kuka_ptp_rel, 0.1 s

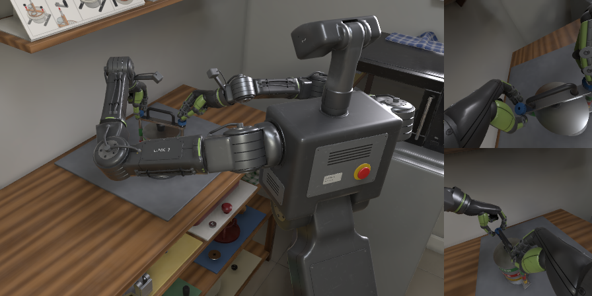R joints 80 -1 -80 100 33 -71 121, 434 243 234, 2 72 -70, 100 -2 1, 0, tips 16 41 124, 24 50 125, 6 46 122, -10 42 61, -21 41 55. L joints 61 61 -38 91 80 -79 -8, 534 359 215, -1 0 -100, -88 47 1, 30, tips 15 -24 125, 24 -69 125, 6 -70 125, -10 -40 65, -21 -39 59. Torso joints 441. Base. Camera -716 611 933, 76 -33 -56, -37 -93 5

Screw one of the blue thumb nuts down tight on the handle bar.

R: GRIP(0.5)
L: PTP_REL {A1 0.31, A2 -0.26, A3 -1.12, A4 3.40, A5 -7.06, A6 -2.42, A7 13.30}
L: GRIP(20.4)
